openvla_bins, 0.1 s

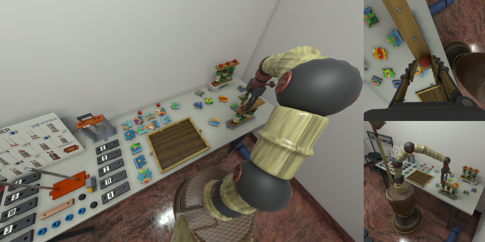R 410 -102 792, 1 57 82, 7 82 -57, 42. Base. Head -9 56. Camera 823, 0 -56 -83

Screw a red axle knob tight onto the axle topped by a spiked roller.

128 128 128 128 105 94 33 128 128 128 128 128
